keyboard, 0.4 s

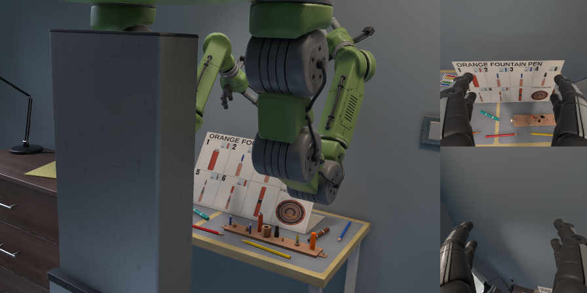R 318 -30 1321, -3 -32 95, 63 73 27, 126, tips 18 -74 147, 18 74 147, -18 74 147, -18 -74 147. L 94 201 1433, 40 71 58, 82 0 -57, 126, tips 18 74 147, 18 -74 147, -18 -74 147, -18 74 147. Base. Camera 598, 1 23 97, 100 -4 0

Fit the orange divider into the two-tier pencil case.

R> d26 f99 s4 k25 e7 l13
